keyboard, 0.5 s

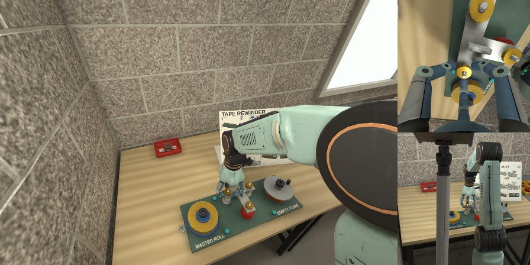R 117 548 367, 1 100 0, 3 0 -100, 34, tips 0 -26 147, 21 12 146, -22 13 147. Base. Camera 619, 0 58 81, 100 0 0

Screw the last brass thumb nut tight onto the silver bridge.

> e15 x22 thumb 0 7 -2 index -6 -4 -2 middle 7 -4 -2
